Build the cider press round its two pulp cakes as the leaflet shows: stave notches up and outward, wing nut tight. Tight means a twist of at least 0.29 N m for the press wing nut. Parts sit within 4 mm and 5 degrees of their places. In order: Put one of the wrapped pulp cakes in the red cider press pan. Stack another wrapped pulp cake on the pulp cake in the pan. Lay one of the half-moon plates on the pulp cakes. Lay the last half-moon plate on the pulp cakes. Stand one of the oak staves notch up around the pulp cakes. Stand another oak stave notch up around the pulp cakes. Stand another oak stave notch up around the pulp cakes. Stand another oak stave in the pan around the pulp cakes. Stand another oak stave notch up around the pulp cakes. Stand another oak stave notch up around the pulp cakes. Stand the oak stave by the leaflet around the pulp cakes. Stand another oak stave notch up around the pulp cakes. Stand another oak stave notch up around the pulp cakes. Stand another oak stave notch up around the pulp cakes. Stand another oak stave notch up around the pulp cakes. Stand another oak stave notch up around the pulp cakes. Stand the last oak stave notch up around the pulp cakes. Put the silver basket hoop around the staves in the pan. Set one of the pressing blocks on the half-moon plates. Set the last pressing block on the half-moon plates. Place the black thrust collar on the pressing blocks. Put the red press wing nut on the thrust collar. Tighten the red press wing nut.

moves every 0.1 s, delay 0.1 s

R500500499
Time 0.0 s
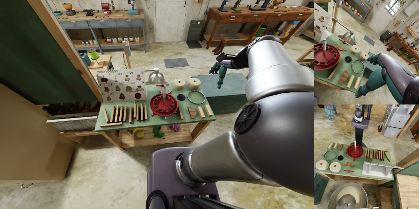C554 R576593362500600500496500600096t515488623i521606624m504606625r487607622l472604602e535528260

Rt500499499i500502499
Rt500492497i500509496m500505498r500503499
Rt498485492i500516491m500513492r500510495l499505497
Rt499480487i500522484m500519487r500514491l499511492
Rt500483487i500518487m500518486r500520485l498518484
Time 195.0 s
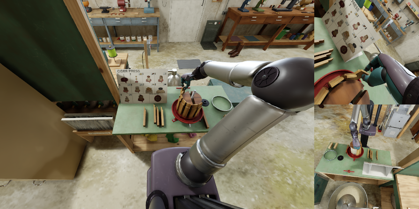C554 R547633387503600496450505586000t516536624i517555626m507545563r490543556l478542550e562537290

hold
hold
R499499499
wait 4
R507503494502500503500
R512506490504501506500t500506498i500493497
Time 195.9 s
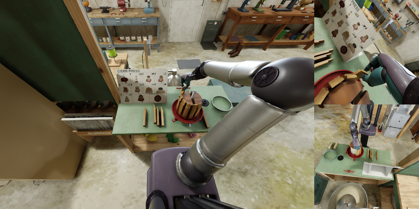C554 R547633387503600497450504586000t516536624i517555626m507545563r490543556l478542550e563537289

R513507490t500502499i500498499
R509505494t500499500i500501500
R503503497t500497500i500503500
Rt500496500i500504500
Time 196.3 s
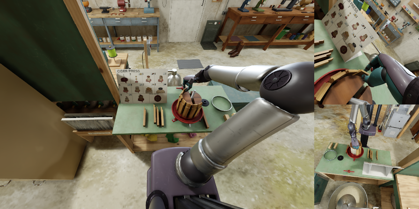C554 R550635385498600500451499587002t515534624i516557626m507545563r490543556l478542550e567538287

hold
hold
Rt500498500
Rt501498500
R500496499
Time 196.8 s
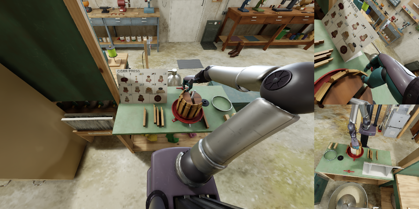C554 R550635385498600500451499587006t515531624i516560626m507545563r490543556l478542550e567538287

R500489499
R499479501500502500500t500500501i500503500m500500502r500499501l500499501
R497468503500505500500t499502501i499502500m500501504r500499502l501497503
R491473513500512500500m500499506r500498506l500499504
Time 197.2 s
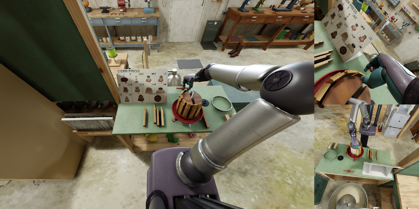C554 R549630385498600500452499588008t516530624i516562626m507545565r490542557l478540552e564536285

R482491528500522500500m500499503r500499504l500499503
R475511541500530500500t500499500i500501500m500497505r500497504l500500506e474503532
R470525548500534500500m499499505r500499505e469508544
R468530548501535499500i500501500m499500505e459511548
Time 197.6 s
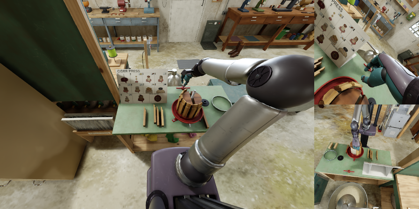C554 R543630396498600499478500597007t515531625i516563626m507543571r490539563l478539558e556536293

R465532543501534499500m500500502r500501503e446512548
R461533536502533499500m500500502l501500501e435514544
R457534523501533499500m500500501e428515536
R453535511501534498500e423517527
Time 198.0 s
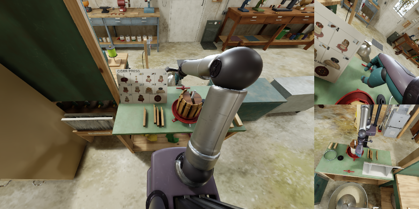C554 R532641408497600500514501599008t515530625i516563626m506543574r490540566l479539559e539540307

R449533496501535498500
R447532483501536498500
R447529473501536498500
R447529468501537498500
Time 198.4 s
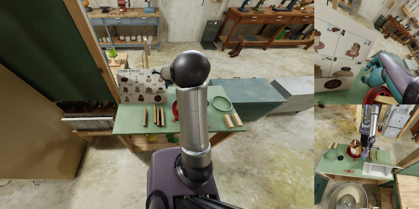C554 R515652405498600500550501587008t515530625i516563626m506543574r490540566l479539560e515545310

R448528466501537498500
R448529465500537498500
R448529464500537499500
R448529464499537499500
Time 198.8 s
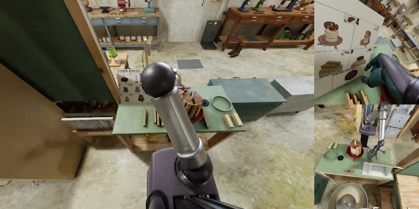C554 R501660396500600501577499564008t515530625i516563626m506543574r490540566l479539560e500551309

R447530464499536500500
R448529465499536500500
R451528466499534500500e470537508
R455525469499531500500e475535509
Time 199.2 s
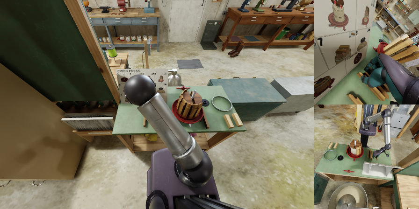C554 R482670384501600501597499524008t515530625i516563626m506543574r490540566l479539560e483564310

R464520475499523500500
R474515482499514500500
R485508489
R493504494
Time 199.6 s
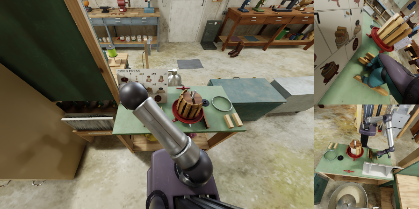C554 R472676377501600500600499504008t515530625i516563626m506543574r490540566l479539560e478572311

R498501497500501501500
hold
R501499499
hold
hold
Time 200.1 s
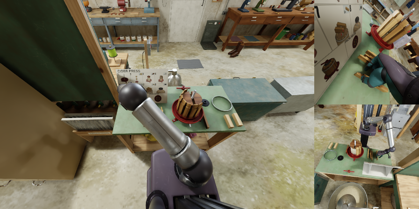C554 R472677376500600500600500503008t515530625i516563626m506543574r490540566l479539560e478572311

hold
hold
R502499500
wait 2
R503506499
R503513498
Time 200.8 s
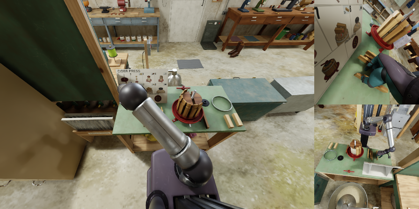C554 R472676377500600500600500503008t515530625i516563626m506543574r490540566l479539560e478572311

R504522498
R503526498
R502524499
R501518499t499506500i500494500
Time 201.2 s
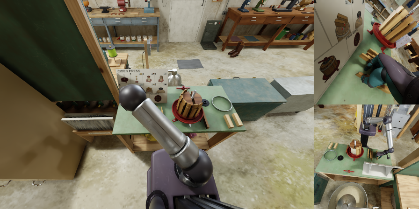C554 R473684376501600500600499503008t515530625i516563626m506543574r490540566l479539560e477576313

R501511499
R501506499t500506500i501493500
Rt500506500i501493500
Rt500501500
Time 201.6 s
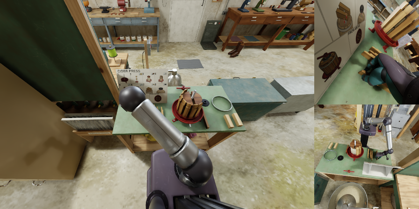C554 R473687376500600500600500503000t515536625i516557627m506543574r490540566l479539560e476578313

Rt501505498i501494497m500500499
Rt501509496i501490495m500500497r500500498l500500498
Rt502514495i502489495r500500497
Rm500500497l501500497
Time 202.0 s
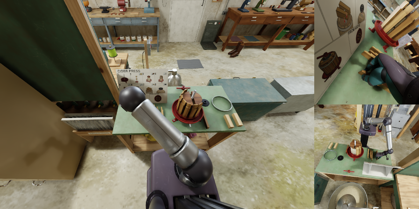C554 R473688376500600500600500503000t515536624i516556625m506543572r490540565l479539559e476578313

R501496499t501511497m500500497r500500497
R501491499t501510497m500500497r500500497l501500498
R501483498t501509497i501490496m500500497l500500498
R501475497m500500497r500500497l500500498
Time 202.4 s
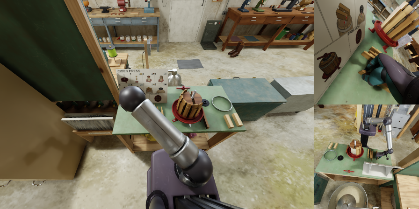C554 R473686376500600500600500503000t515537624i517556626m506543569r490540561l479539556e476578313

R501465493t501509497i501490497m500500497l500500498
R501456489m500500497r500501497l500501498
R502448481i502491497m500500497l500501498
R502443470l500501498
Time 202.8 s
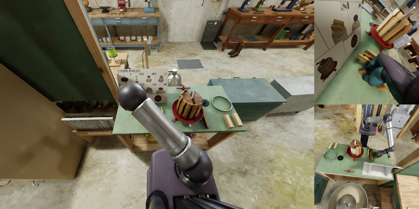C554 R473675374500600500600500503000t515537624i516556626m506544565r490540558l479540553e478571310

R502441459m500501498r500501498
R502441449
R507441453499495501500
R514439467498487502500t501509497r499502499l500501499
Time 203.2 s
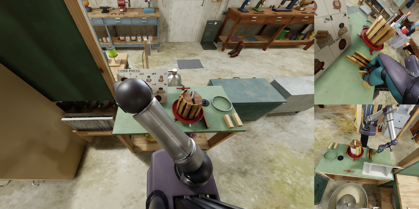C554 R473655360500600500600500504000t515537624i517556626m506545563r490542556l479541552e486553295

R528445491497478504500
R543457516496471505500
R555470535495467505500
R561479545494466505500
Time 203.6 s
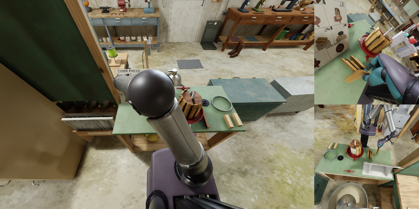C554 R484640361495600496595506531000t514537624i517556625m506545563r490543556l478542551e500540288

R564483549494465505500
R564485550494464505500
R565485550494464504500
R564485551493464503500t502508498i500492497
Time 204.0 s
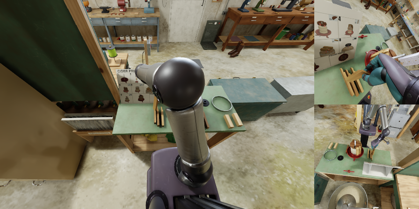C554 R501636375493599487579513560000t514537624i517556625m506545563r490543556l478542551e510537290

R564484551493464502500
R564485551493464502500
R563485550493465501500
R562485548494466501500
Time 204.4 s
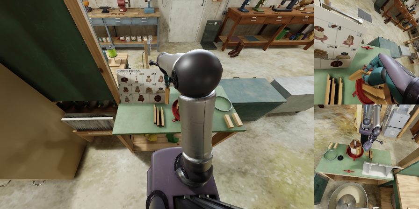C554 R523630393499597475546522586000t515536624i516556625m506545563r490543556l478542551e523537300

R558486543494468500500
R555486537495470500500
R551488527495473499500
R547491515496476499500
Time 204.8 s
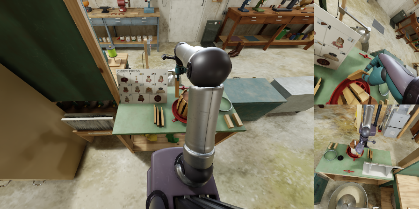C554 R541626405509595470515528595000t515536624i516556625m506545563r490543556l478542551e533542310

R538497503497482499500
R528505493
R518509488t502510497
R510511487
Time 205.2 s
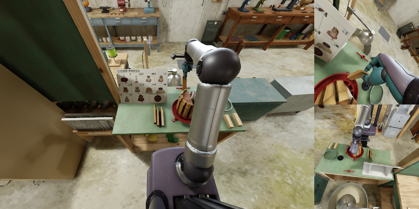C554 R551626406514594469501531595000t515536624i516556625m506545563r490543556l478542551e539543311

R505508489
hold
hold
hold
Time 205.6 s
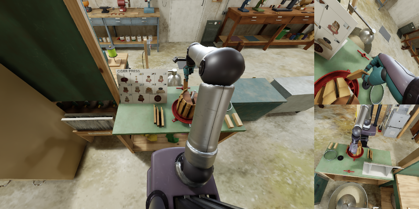C554 R553629403515594469501531595000t515536624i516556625m506545563r490543556l478542551e540542310

hold
hold
hold
hold
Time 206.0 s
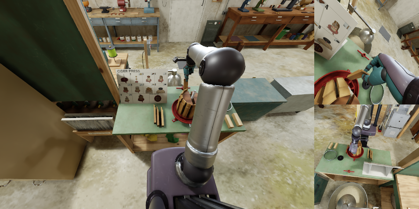C554 R553629403515594469501531595000t515536624i516556625m506545563r490543556l478542551e540542309

hold
hold
R500500499
hold
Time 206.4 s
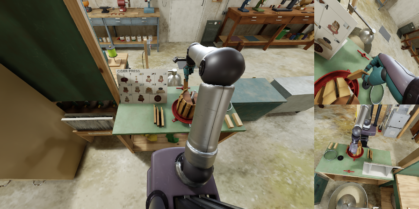C554 R553629403515594469501531595000t515536624i516556625m506545563r490543556l478542551e540542309

hold
R500503493497498498500
R501507488495497497500
R501509486
R502509489
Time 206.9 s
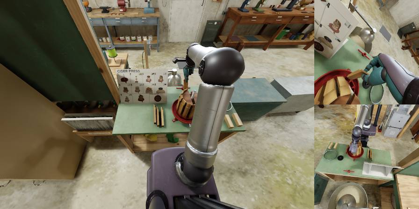C554 R553630401517593467500534594000t515536624i516556625m506545563r490543556l478542551e539542310

R502506493
R500505497499500500500
R496503503500500500500
R492501507501500500500
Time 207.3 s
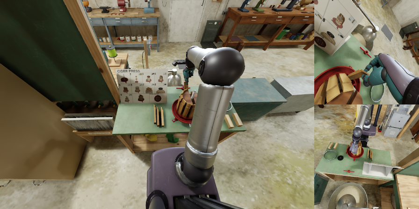C554 R553633399518592466499535594000t515536624i516556625m506545563r490543556l478542551e539542309

R496498500507501503500
R504496489512502506500
R512496478515502508500
R516497473516502509500
